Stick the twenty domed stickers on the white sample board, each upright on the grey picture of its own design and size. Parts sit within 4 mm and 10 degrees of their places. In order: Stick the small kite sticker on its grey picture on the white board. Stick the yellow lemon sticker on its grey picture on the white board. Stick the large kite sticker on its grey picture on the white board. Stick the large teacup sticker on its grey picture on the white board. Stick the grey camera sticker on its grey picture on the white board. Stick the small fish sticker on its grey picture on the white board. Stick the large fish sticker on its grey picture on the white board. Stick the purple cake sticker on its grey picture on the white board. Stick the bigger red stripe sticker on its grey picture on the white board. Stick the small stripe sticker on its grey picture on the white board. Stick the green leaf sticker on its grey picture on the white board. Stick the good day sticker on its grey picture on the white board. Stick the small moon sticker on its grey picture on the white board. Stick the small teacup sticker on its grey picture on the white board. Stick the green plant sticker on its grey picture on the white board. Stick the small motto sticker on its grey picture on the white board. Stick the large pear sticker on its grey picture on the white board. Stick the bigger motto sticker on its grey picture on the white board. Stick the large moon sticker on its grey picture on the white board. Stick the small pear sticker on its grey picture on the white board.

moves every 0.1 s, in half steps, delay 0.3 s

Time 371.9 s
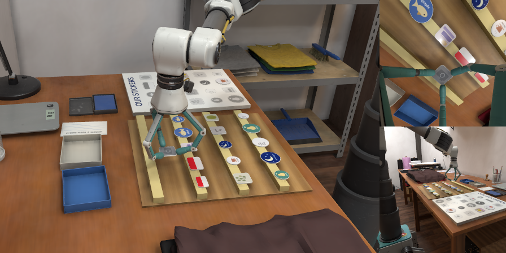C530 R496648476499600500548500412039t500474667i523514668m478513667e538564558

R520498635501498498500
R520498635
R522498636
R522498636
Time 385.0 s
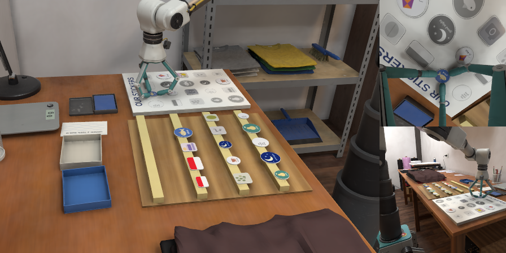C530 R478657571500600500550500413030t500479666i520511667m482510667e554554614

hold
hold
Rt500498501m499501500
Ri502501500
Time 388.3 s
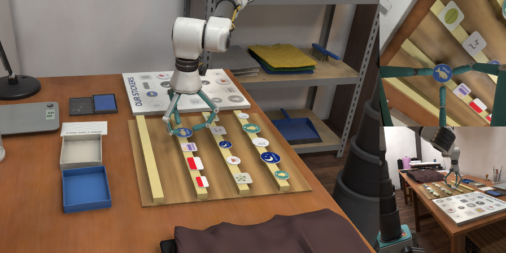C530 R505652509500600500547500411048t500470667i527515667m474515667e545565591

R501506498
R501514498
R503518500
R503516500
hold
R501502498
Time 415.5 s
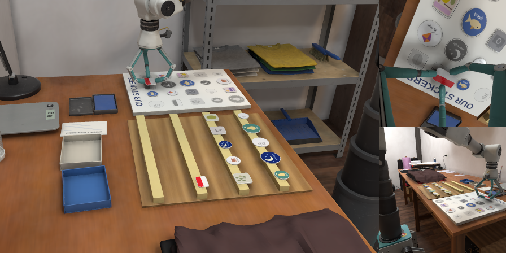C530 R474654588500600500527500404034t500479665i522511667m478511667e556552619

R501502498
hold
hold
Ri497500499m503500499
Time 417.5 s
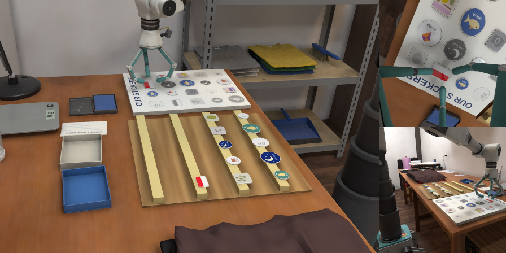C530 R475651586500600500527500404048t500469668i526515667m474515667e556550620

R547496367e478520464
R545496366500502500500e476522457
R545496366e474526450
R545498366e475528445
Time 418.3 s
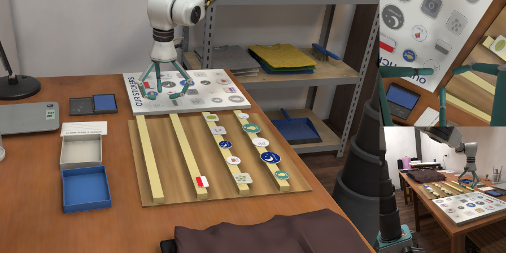C530 R488647545500600501525501403048t500470668i526515667m474515667e551556609

R544496367
R544498367
R545498366500502500500
R547498367
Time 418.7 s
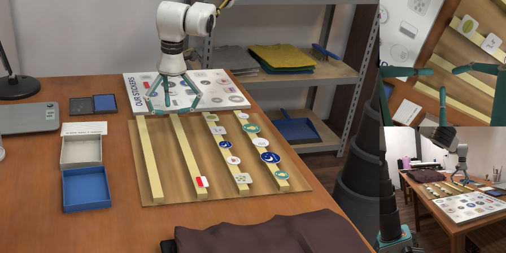C530 R496647522500600500525500403048t500470668i526515667m474515667e546561597

R545496366
R544498367e488514399
R544498367499502502500
R545500368
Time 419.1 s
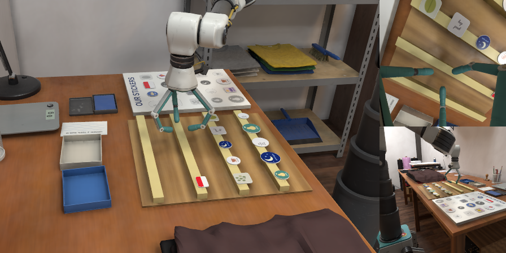C530 R503647499500600501524501403048t500470668i526515667m474515667e543566581

R546502371
R541508383
R534514401500502500500
R525520430
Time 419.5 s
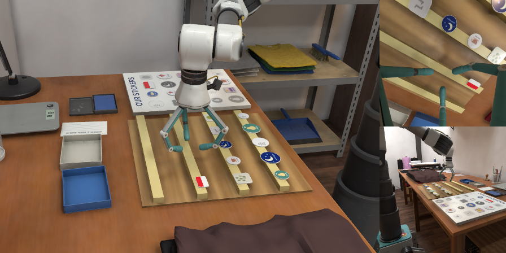C530 R510647477500600500523500403048t500470668i526515667m474515667e541569563

R516522456
R510518479
R505510491
hold
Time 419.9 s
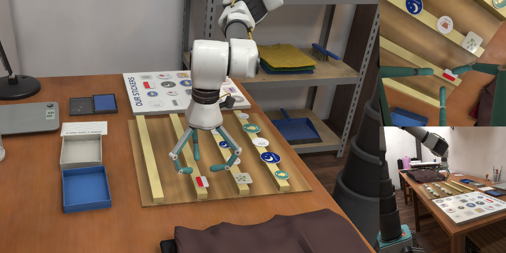C530 R516649459500600501522501402048t500470668i526515667m474515667e543571546

hold
R503500500
hold
hold
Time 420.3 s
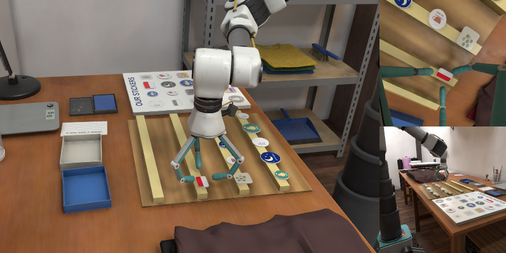C530 R517652457500600501522500402048t500470668i526515667m474515667e544572544

hold
R500506500t500503500i497499500m502499500
R502514501t500502499i498499499
R502518501t500504498i495497498m505497498
R503516500t500502500i497498500m503498500
Rt500502500i498499500m502499500
Rt500501501i500500501m500500501
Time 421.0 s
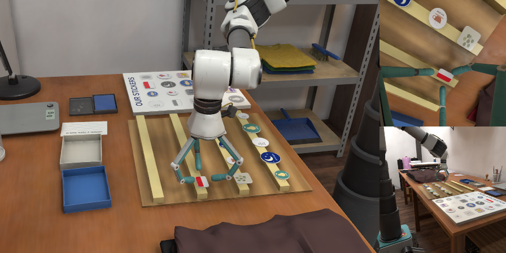C530 R517653457500600500522500402044t500472668i525514667m475514667e544572544

Rm500500501
hold
hold
Rt500505500i496498500m504498500
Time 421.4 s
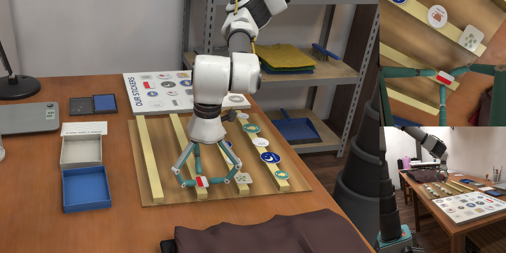C530 R517656457500600500522500402038t500474667i522512667m478513667e545573544

hold
Rt500505500i496498500m504498500
Rt500504500i496498500m504498500
Rt500501499i498499499m502499499
Rt500502498i496498498m504498497
Rt500502498m505498497
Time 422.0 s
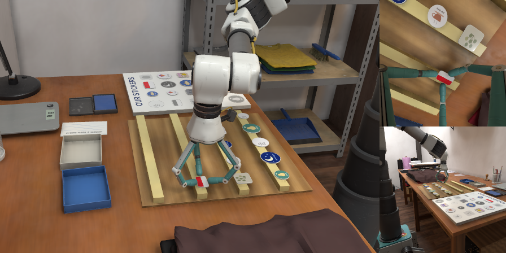C530 R517656457500600500522500402028t500480667i518511667m482510667e545573544

Rt500503499i495497498m506497498
Ri494498498
hold
hold
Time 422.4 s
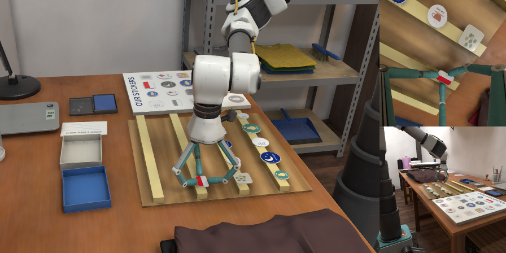C530 R517656457500600500522500402025t500483665i518509667m482509667e545573544

hold
R501492498
R501486498
R501474498
R503468500
R503472500
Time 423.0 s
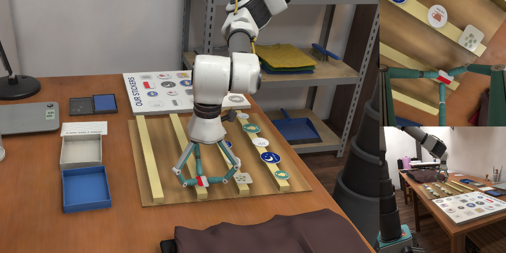C530 R517655457500600500522500402025t500484666i518509667m482508667e545573544

Rm506499497
hold
hold
R499490520
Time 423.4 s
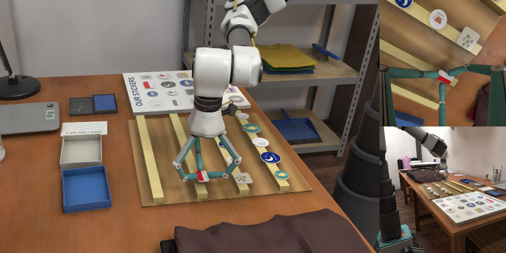C530 R517652457500600500522500402025t500484666i518509667m482508667e544572544

R495482543
R488480576e487490578
R486486598500498500500
R482492615
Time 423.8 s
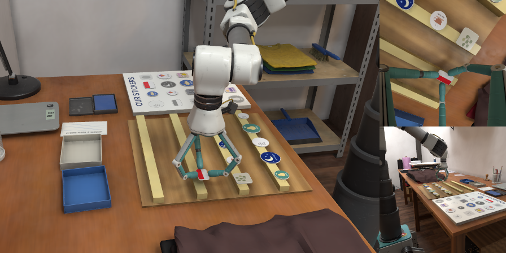C530 R517650457500600500522500402025t500484665i518509667m483509667e544572545

R481496625
R480498629500498500500
R480498629
R480498629500496500500
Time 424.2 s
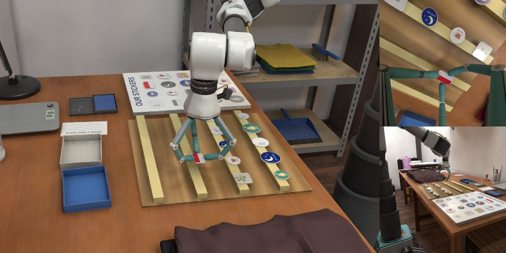C530 R514648472500600500523500403025t500484665i518509667m483509667e542570560

R480498629
R480496629
R480496629501498498500e523466603
R480496629
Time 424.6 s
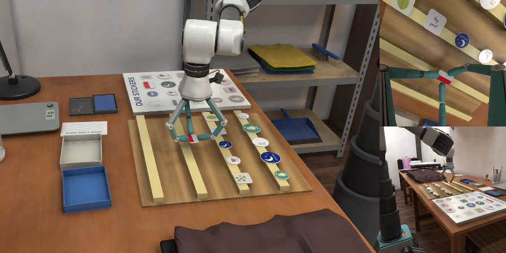C530 R510648494500600500524500403025t500484665i518509667m483509667e544569580

R477498630
R480498629501498498500
R480498629
R480500629502496501500
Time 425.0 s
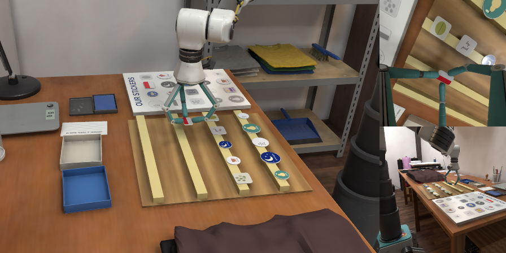C530 R506648517500600500525500403025t500484665i518509667m483509667e548564598

R478504628
R482516615
R486528598500498500500
R490534568
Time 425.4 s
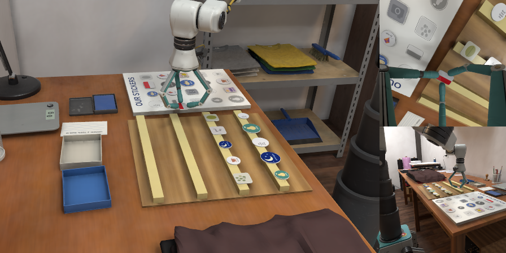C530 R503648536501600500526500403025t500484665i518509667m483509667e554558613

R494536542500498500500
R497528519
R499520507i495499498
R502510501
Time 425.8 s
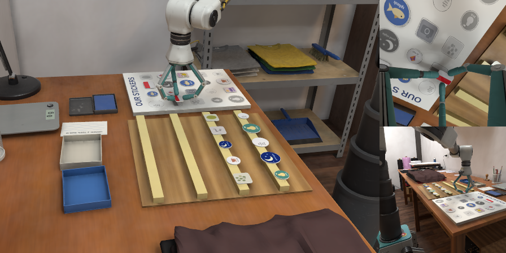C530 R499652557500600500528500404025t500484665i518509667m483509667e560554621

R503506500
hold
hold
hold
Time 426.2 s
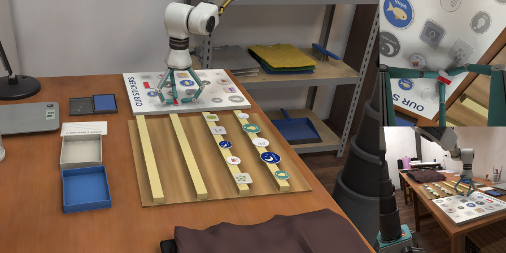C530 R499657560500600500528500404025t500484665i519509667m483509667e560555621

Rt500501500i497499499m503499499
Rt500500501i500500501m501500500
Rt500499500i501501500m499501500
Rt500498500i502501500m498501500
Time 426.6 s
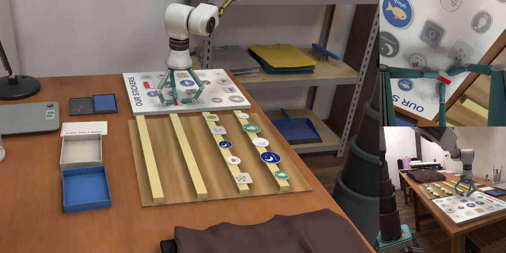C530 R499657560500600500528500404025t500484665i519509667m483509667e561556621

Rt500497500i503502500m497502500
Rt500496500i503502500m497502500
Rt500489501i507504501m493504500
Rt500489501i507506503m493505500
Rt500492501i507506504
Rt500497501i506505504m498502500
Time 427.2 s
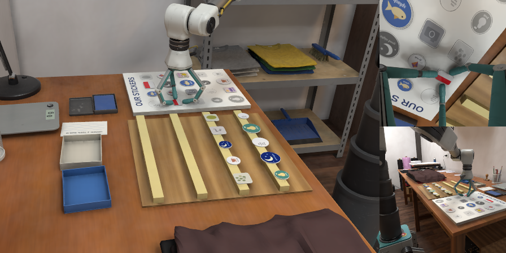C530 R499657560500600500528500404032t500480666i522511667m479511667e560556621

Ri505505504
Ri505504504
hold
Ri504504504
Ri504504504
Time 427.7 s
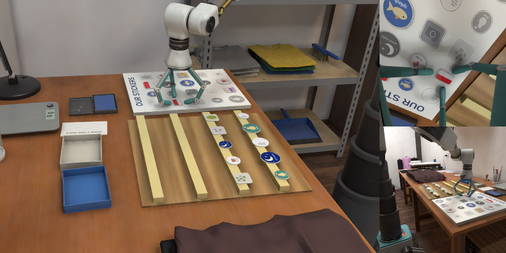C530 R498657560500600500528500404048t500470667i526515669m473515667e560555621

hold
hold
Ri504503504
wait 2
R504496498i503503504
R507486495
R512470489502496501500
R521458478500492503500i502501502e499480510
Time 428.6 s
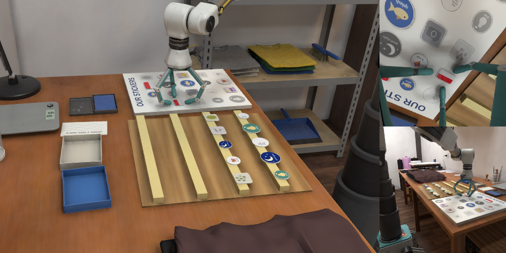C530 R499656560501600500528500404050t500470667i528516670m473515667e560555621

R538450461500488503500i497497495
R555454444500486500500i496497494
R567468433500486500500
R569482430500486500500i499499498
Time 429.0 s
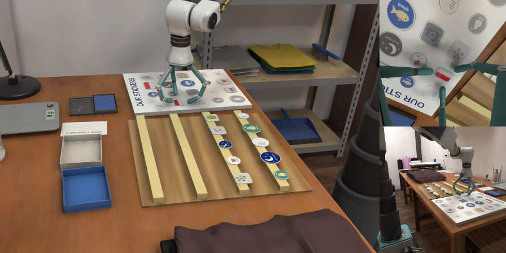C530 R500653558500600500530500405052t500470667i531519674m473515667e561554622

R571492431500486500500
R571500431501488498500
R568508432500488500500
R564516436500488500500
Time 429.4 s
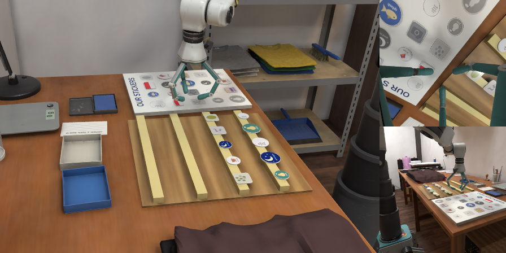C530 R510647548499600500538500407049t500470667i527516668m473515667e560553622

R550520450
R534522466
R517518483
R506510492
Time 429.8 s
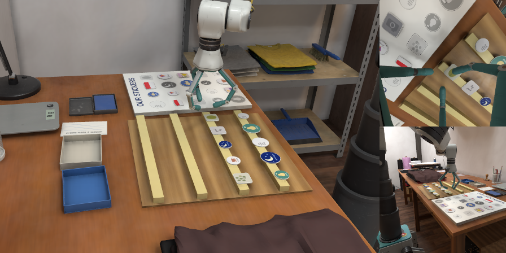C530 R521648537500600500544500410048t500470667i527515668m473515667e559558618

R504504498
hold
hold
R501498498
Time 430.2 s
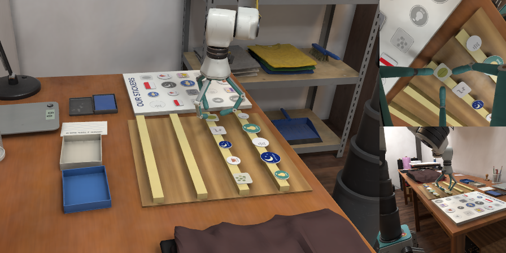C530 R525652533500600500546500411048t500470667i527515668m473515667e559561616

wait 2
R501506498
R501514498
R501518498
R501516498
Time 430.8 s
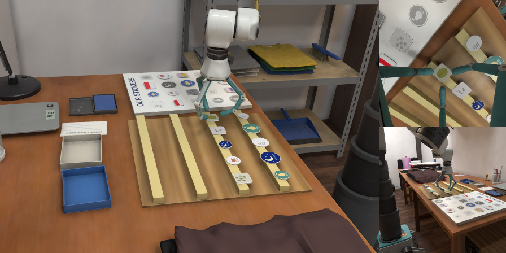C530 R525652533500600500546500411048t500470667i527515668m473515667e559561616

hold
hold
hold
Rt500502501i497499500m503499500
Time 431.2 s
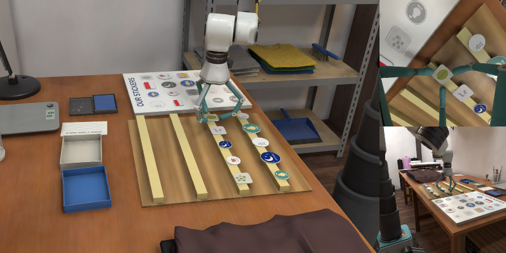C530 R525655533500600500546500411048t500470667i527515668m473515667e559562615

Rt500505500i496497499m505498500
Ri496498500
R503500497t500505500i496497500m504497500
Rt500503498i495497498m503498498
Rm503498498
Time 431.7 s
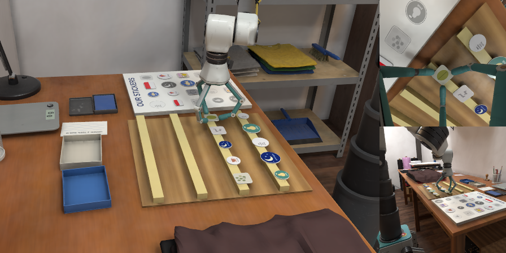C530 R525655533500600500546500411042t500473667i524514667m477514667e559562615

Rt500503498i495497497m504498498
Rt500504498i494497497
Rt500505498i493497497m505497498
hold
Rt500506498i491496497m507496497
Rt500507497i491495496m508496496
Ri490495495
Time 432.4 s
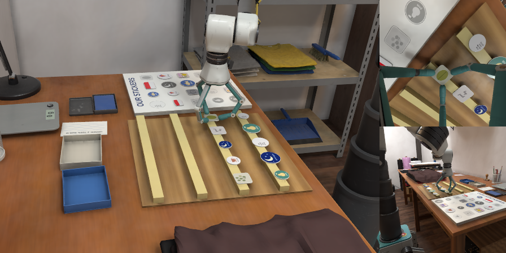C530 R525656533500600500546500411039t500474666i524513667m478513666e559563615

Rt500508497i489494495m509495496
Rt500509496i488494494m510495495
hold
Rt500510496i487493494m511494495
R501496498
R501494498
R500488500
R499480504500498500500
R491472514
R481466526
R467466545
R450470565
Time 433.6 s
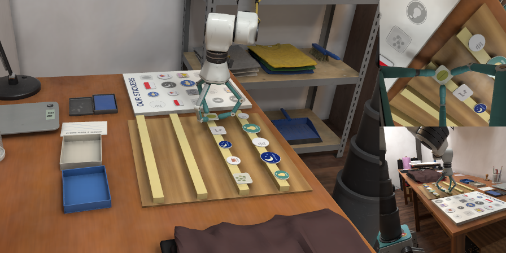C530 R525655533500600500546500411039t500474666i523513667m478513667e559562616

R439478582501498498500
R430488593
R426494597e510458532
R423496600
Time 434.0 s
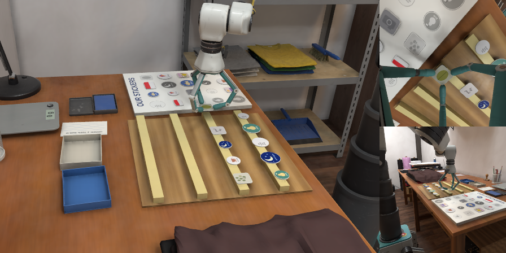C530 R520649540500600500547500412039t500474666i523513667m478513667e560557620

R423496600
R423496600
R423496597499498502500
R425496599
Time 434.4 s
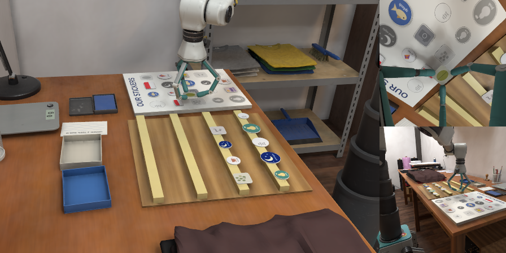C530 R507648556501600500548500412039t500474666i523513667m478513667e562550625

R425496599
R425496599502498501500
R425498599
R425500599
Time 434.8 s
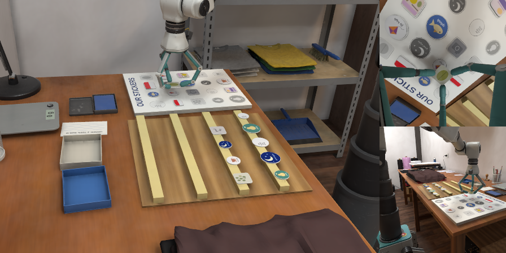C530 R493648573501600499548499412039t500474666i523513667m478513667e562547627

R430510593
R438522583
R452532564
R468536544502498501500
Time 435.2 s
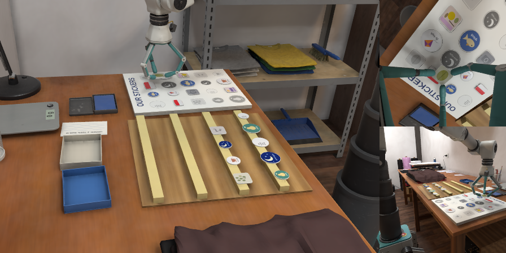C530 R480648590501600500549499413039t500474666i523513667m478513667e560547625

R483530523
R494522510
R500514503
R503508500
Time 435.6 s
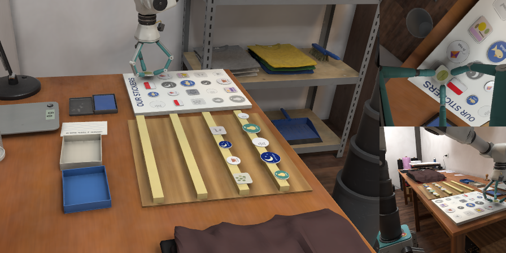C530 R470653602501600499549499413039t500474666i523513667m478513667e556550620

hold
hold
Rt500507497i490494495m509495496
Rt500502499i497498499m503498499
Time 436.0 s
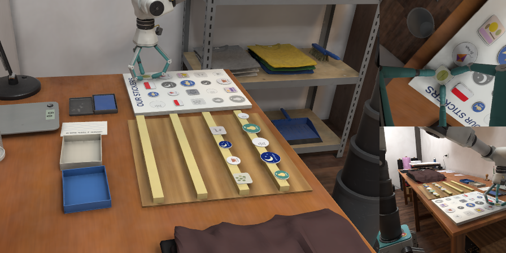C530 R469657604501600500550500413039t500474666i523513667m478513667e555552618

Rt500499500i501500500m500500501
Rt500498500i501501500m499501500
Rt500498500i502501500m498501500
Rt500497501i502502500m497502500
Ri502501500m498501500
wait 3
R503490497
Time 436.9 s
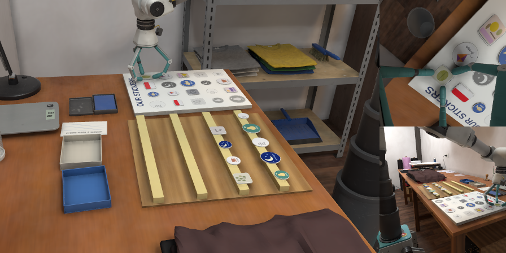C530 R469657604500600500550500413045t500472666i526515667m475514667e555552618

R504480495
R510464488t500499500m499500500e502482513
R518454476e509476521
R533450455500502500500e514472527
R548456433e522480529
R562468408t500499501m499501501
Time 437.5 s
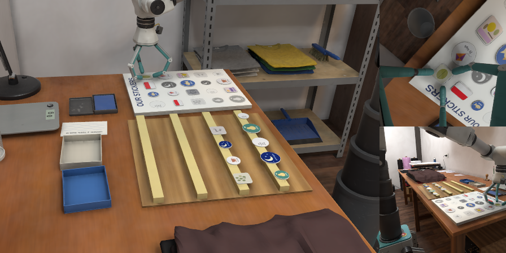C530 R470655603500600500550500413046t500471667i526515667m475514667e556550619

R574482390
R581490382500502500500
R583496379
R582496378
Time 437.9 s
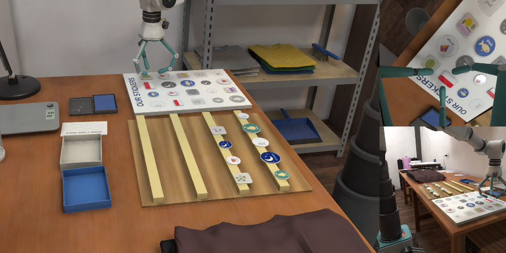C530 R476648593500600500549500413047t500470667i526515667m474515667e559546624

R582498378
R582498378e492516485
R583498379498502499500
R583498379
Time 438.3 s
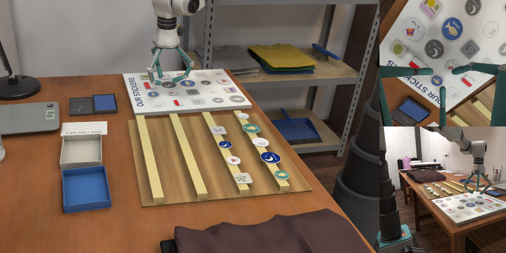C530 R488647576499600501548501413048t500469668i526515667m474515668e561548626

R583498379
R582498378
R583498379
R582498378
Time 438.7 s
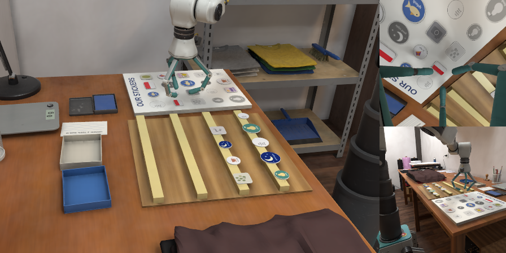C530 R503647553500600500548500412048t500469668i526515667m474515668e559551622

R581502382500502500500
R572508393
R561516412
R542520438
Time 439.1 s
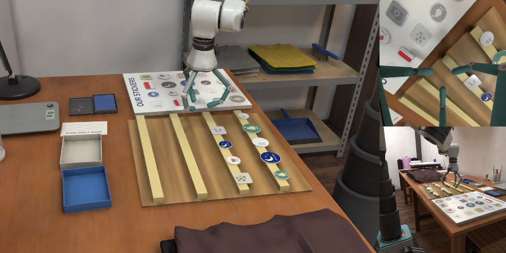C530 R517647533500600500548500412048t500469668i526515667m474515668e556558614

R527522462
R515518482
hold
R503504497
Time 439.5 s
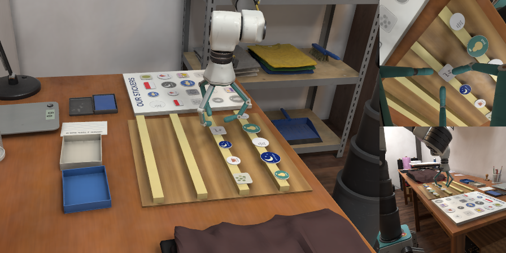C530 R528649517500600500547500412048t500469668i526515667m474515668e553566604

hold
hold
hold
hold
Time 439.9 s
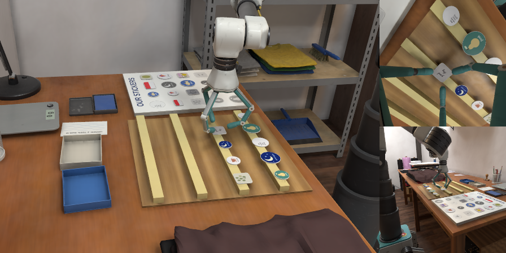C530 R529652515500600500547500412048t500469668i526515667m474515668e553568602

R501506498
R501514498
R501520498
R503516500
R503510500
hold
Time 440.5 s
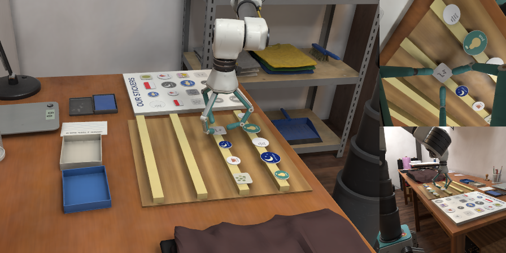C530 R529653515500600500547500412048t500469668i526515667m474515668e553569602

hold
Rt500503500i498499500m503499500
Rt500505500i496498500m504497500
hold
